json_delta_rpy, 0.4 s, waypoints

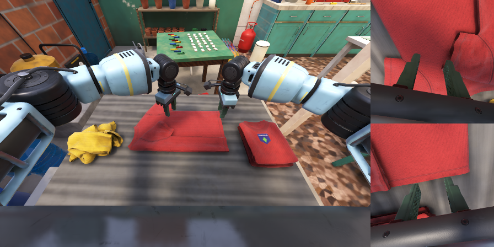R 598 -170 80, 0 0 -100, 100 1 0, 40. L 602 70 84, 0 1 -100, -85 52 0, 40. Base. Head 0 52. Camera 195 0 506, 61 0 -79, 0 -100 0

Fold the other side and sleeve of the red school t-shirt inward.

{"right": {"position": {"x": -0.1, "y": -0.3, "z": -0.4}}, "left": {"position": {"x": 0.0, "y": 0.0, "z": -0.2}}, "base": {"forward": 42.3, "left": 0.0, "turn_left": 0.0}}
